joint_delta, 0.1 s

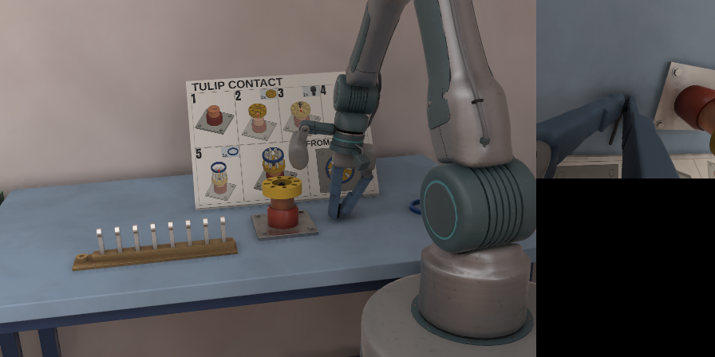R joints -8 18 127 16 34 2, 442 92 16, 1 16 -99, 14 98 16, 5. Torso joints 69. Camera -712 408 491, 94 -14 -32, -16 -99 -4

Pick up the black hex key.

R499459485480554525495
